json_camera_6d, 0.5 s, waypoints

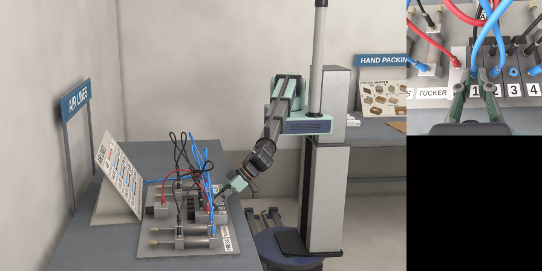R 51 244 1594, -72 68 15, -6 -28 96, 12. Base. Camera 1591, -1 -96 -28
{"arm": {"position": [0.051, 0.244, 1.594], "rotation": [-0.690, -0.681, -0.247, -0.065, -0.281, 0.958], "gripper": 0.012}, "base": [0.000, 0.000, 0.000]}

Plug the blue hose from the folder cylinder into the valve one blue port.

{"arm": {"position": [0.051, 0.260, 1.599], "rotation": [-0.696, -0.675, -0.246, -0.064, -0.283, 0.957], "gripper": 0.000}, "base": [0.000, 0.000, 0.000]}
